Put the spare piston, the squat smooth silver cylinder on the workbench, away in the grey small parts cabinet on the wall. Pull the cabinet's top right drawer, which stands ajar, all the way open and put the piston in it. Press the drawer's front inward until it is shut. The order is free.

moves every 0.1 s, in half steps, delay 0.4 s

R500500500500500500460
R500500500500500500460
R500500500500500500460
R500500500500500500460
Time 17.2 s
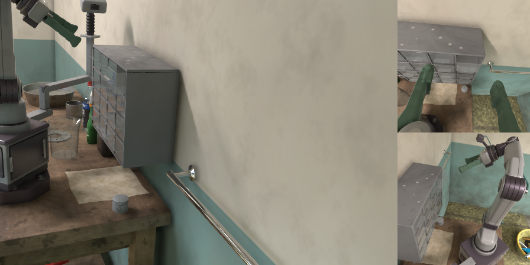C520 R426539531573558536535513407100

R500500500500500500460
R500500500500500500460
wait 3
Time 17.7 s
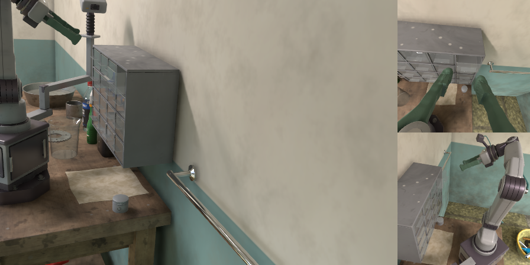C520 R426539531573558535535513407035

hold
R516530499496494500540
R533560500488490501540
R542576500485488500540
R542578500485488500540
R538570500486488502538
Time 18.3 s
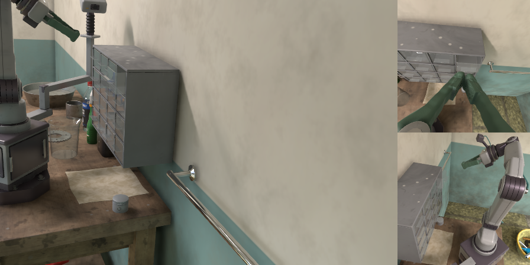C520 R426539531573558535535513407000

R529554500488490501500
R515530500
R504510500497500501500
hold
hold
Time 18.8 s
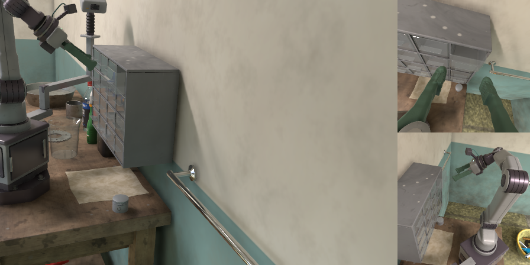C520 R436557531569563536545503411069

R515512507
R529524513500502500500
R530528516
R525524514
R517518510
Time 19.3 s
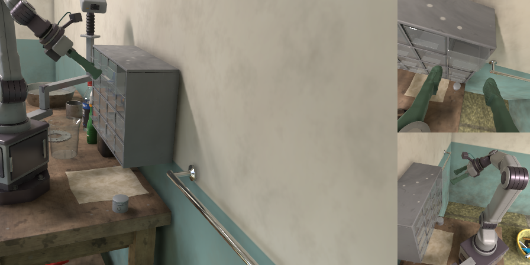C520 R438561531568564536546500411074

R513510506501500498460
R507504503500500500460
R504502502500500500460
R500502500500500500460
R500502500500500500490
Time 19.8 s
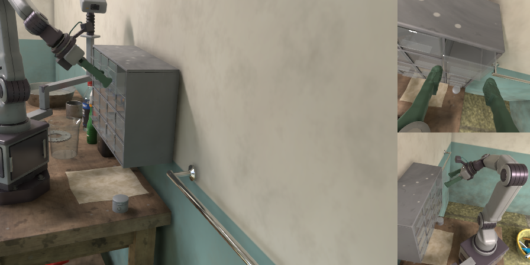C520 R444567534568565535546500411074

R500502500500500500490
R500502500500500500490
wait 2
R485502493
R472502485
R455502477
R445502470
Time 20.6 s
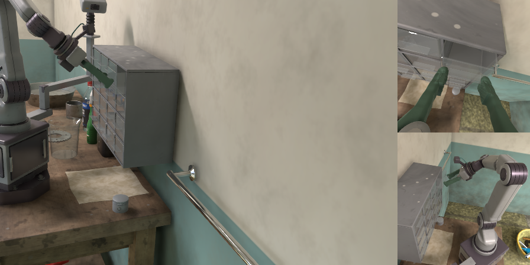C520 R445568535568564535546500411055

R440502468
R442502469
R448502474
R457502478
R468502483
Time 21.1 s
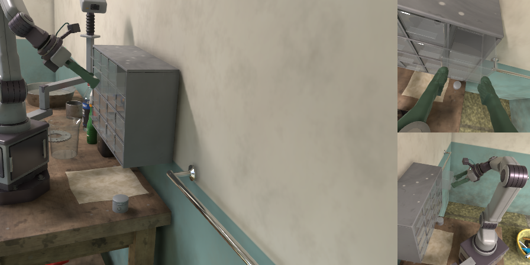C520 R435568529568564536546500411055

R478502490
R489502495
hold
hold
R489502495497500501521
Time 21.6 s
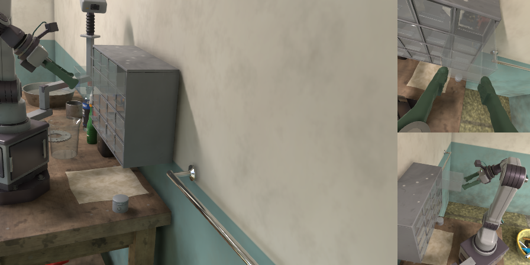C520 R424568524569563536546500411055

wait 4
R496500498499500502500
hold
hold
R495512496501498498500
R483536485501492498500
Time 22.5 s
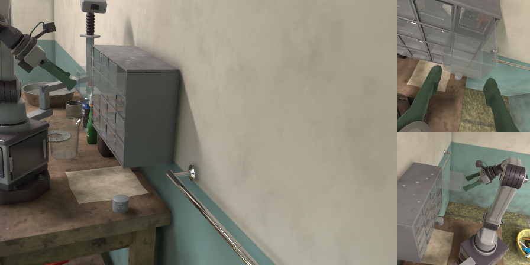C520 R423568523568564535546500411076

R485566480503486497500
R501588483507484494500
R518602490507482494500
R524606496507482494500
R529604500504484495500
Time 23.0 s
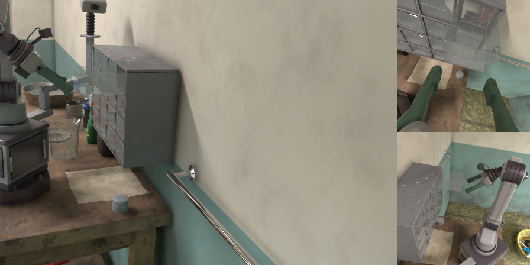C520 R421573521567563538549500413076

R532600506504486495500
R539600511503486497500
R544596514501486498500
R549594518500488500500
R553592520501488498500
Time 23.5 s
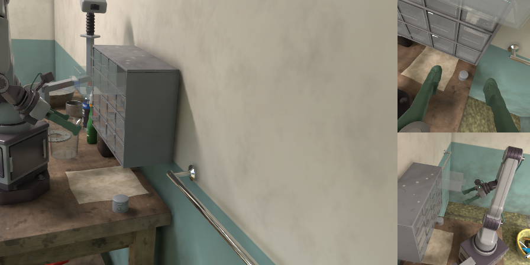C520 R426600519564556553563503422076

R555590523501488498500
R555588525499490497500
R554586527500492496500
R552584526500492496500
R546576524500494496500
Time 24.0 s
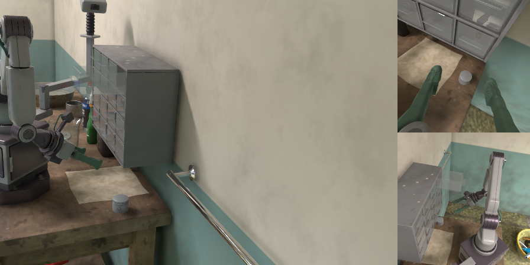C520 R439626524557553563572503431076

R537562519500496496500
R525540514
R511516505
R504502500500500500500
hold
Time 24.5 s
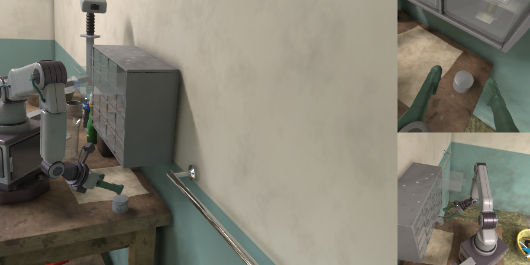C520 R453648531554550567578501437076

hold
R511522509
R522544519
R525550522
R519544520
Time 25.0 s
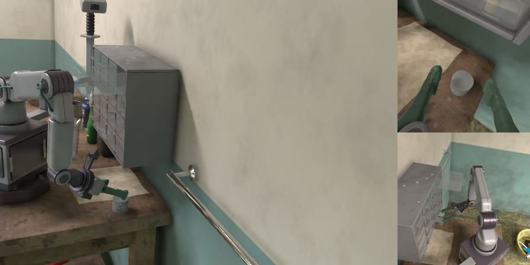C520 R455652533554550568578500438076

R513532515
R507522508498500499460
R505512504498500499460
R503506503500500500460
R502502501500500500460
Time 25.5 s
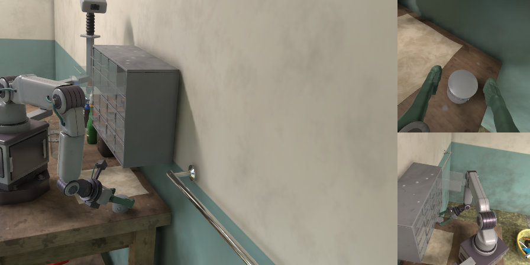C520 R460662537554550568578500438076

R500500500500500500460
R500500500500500500490
R500500500500500500490
R500500500500500500490
hold
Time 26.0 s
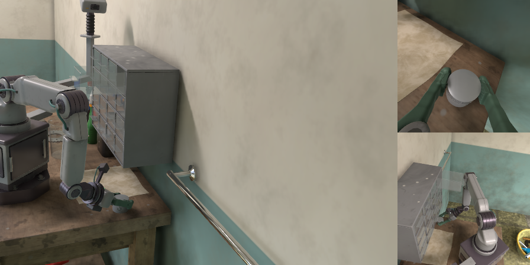C520 R461665538554550568578500438046

hold
R491474485
R481444469498498499500
R476422456496492500500
R476412452496486500500
R477406450496482500500
R481404450494484499500
R486402454492484498500
R492398459492484498500
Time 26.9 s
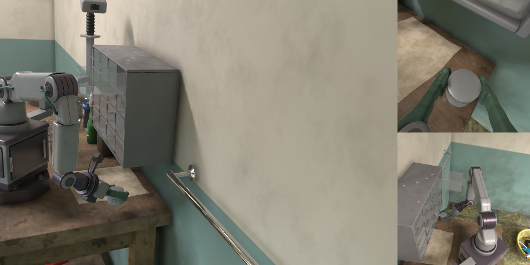C520 R457652531551551569581498441046

R498396466493484501500
R500394471491484500500
R503394475492486498500
R504392478492486498500
R503392484491486500500
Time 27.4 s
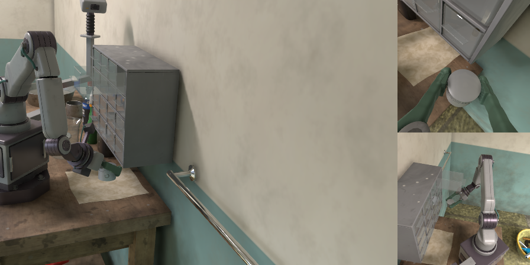C520 R453625519541557572589494454046

R503392488489486499500
R502392490489486499500
R502390492489486499500
R499390497489486499500
R497392503487486499500
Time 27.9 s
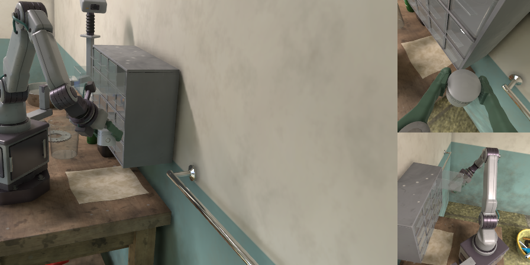C520 R453597512531564571594491467046

R493392510487486500500
R487396518488484501500
R478408538488482503500
R467426557488480508500
R461456575491478511500
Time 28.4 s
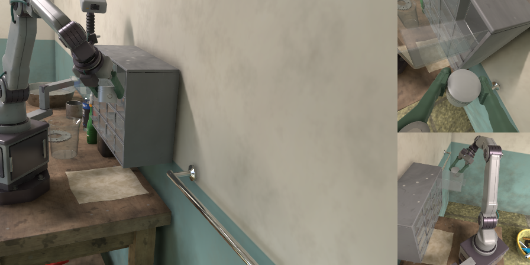C520 R452567511522573565597488481046

R461488581494476513500
R465506572494480513500
R473512554498484510500
R485510528499492506500
hold
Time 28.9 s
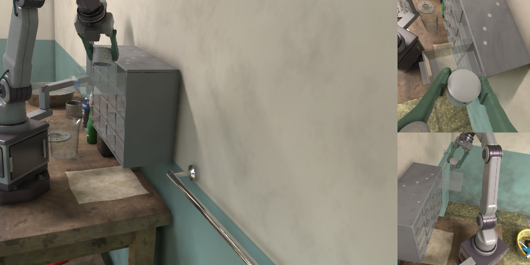C520 R445548525505581559600494499046

hold
R502500501
R502504501503498499500
R498520504506488501500
R496540505512478503500
R495554506514470504500
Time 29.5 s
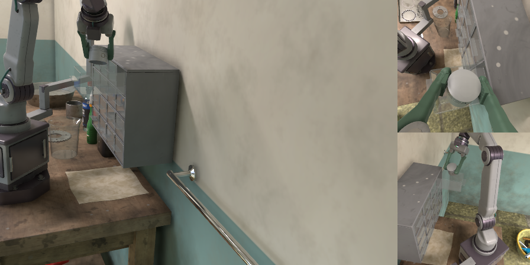C520 R440550535495582557600500509046

R493558506515466505500
R494552504514470504500
R496540505512476503500
R498528504508486502500
R499518502504494502510
